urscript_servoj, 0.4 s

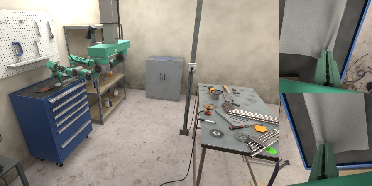R joints -4 56 29 17 141 140 45, 633 -126 112, -17 24 -96, 99 1 -17, 3. L joints -7 54 30 18 142 140 49, 628 99 113, -16 -25 -96, -98 -1 17, 2. Torso joints 278. Base. Camera -783 1549 774, 28 -87 -40, -95 -30 -1
servoj([-0.0771, 0.9695, 0.4986, 0.2925, 2.4676, 2.4450, 0.7861]) # right
rq_move(249) # right
servoj([-0.1146, 0.9439, 0.5188, 0.3094, 2.4848, 2.4406, 0.8561]) # left
rq_move(250) # left
set_torso([0.278])
set_base([0.000, 0.000, 0.0000])

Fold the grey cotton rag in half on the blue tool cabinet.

servoj([-0.0767, 0.6615, 0.7499, 0.4080, 2.5267, 2.3401, 0.8370]) # right
rq_move(245) # right
servoj([-0.1284, 0.6359, 0.7054, 0.5143, 2.5161, 2.3703, 0.9062]) # left
rq_move(245) # left
set_torso([0.276])
set_base([0.000, 0.000, 0.0003])
